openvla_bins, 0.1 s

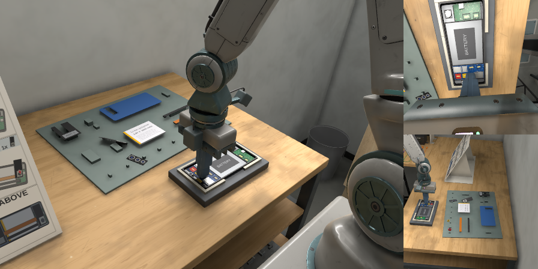R 3 73 676, -7 82 57, 68 46 -58, 0. Camera 479, 7 -82 -56

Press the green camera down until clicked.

127 126 125 128 128 128 0
